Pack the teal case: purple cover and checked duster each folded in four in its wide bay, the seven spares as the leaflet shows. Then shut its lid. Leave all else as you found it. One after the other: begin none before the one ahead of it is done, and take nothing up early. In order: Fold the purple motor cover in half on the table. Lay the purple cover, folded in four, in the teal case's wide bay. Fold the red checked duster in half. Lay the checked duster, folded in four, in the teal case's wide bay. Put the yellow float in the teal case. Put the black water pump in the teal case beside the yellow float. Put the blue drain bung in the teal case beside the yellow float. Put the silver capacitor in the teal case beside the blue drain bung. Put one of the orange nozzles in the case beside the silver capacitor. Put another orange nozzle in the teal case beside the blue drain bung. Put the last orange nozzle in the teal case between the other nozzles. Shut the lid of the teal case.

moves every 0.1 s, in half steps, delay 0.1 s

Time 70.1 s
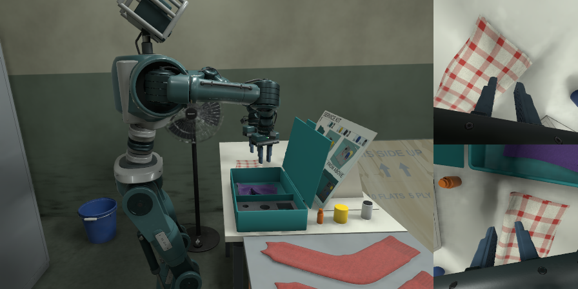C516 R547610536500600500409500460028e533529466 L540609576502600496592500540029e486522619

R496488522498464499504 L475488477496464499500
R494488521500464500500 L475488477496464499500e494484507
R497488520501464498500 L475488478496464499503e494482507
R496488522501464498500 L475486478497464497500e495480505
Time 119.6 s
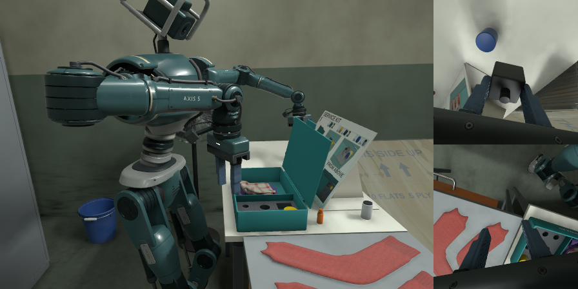C516 R501578405500600501448500585048e441515361 L595600583509598481591500542046e525521608

L407476459498474501500
L416480443498474501500
L422482430498476501500
L429484421498476501500
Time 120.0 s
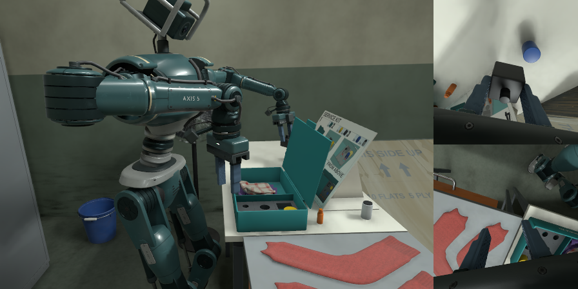C516 R501578405500600501448499585048e441515361 L576596573513598483581499558046e507522618

L438488416498476501500
L440490411499476503500
L444490409499476503500
L445490407500478500500
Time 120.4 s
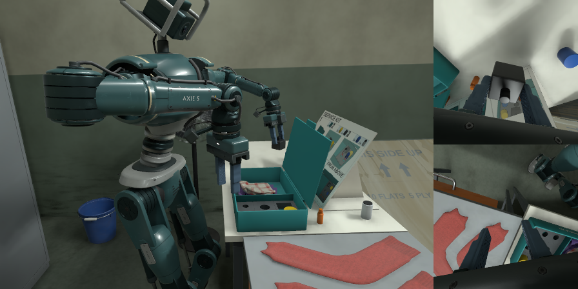C516 R501578405500600501448500585048e441515361 L563593555516598485570500572046e505522619

Re498500501 L449490406500478500500e559484470
L451492405498476501500e574478457
L456492405498476501500e586474444
L459494402498476501500
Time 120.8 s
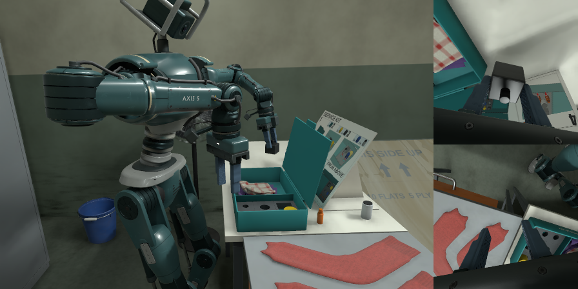C516 R501578405500600501448500585048e441515361 L552591535519597488557499582046e518519612

L466494400498476501500
L471498396498476501500
L477500395498476501500
L484500395500476500500e576492373
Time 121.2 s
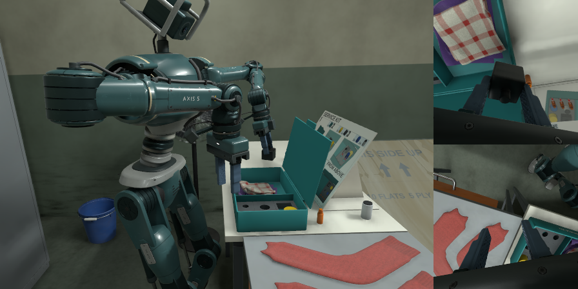C516 R501578405500600501448500585048e441515361 L546591514521597491542499591046e539516593

L488502394500476500500e561496368
L491504393500476500500e546504367
L492506395498476501500e530512377
L495510396497476499500e518516383
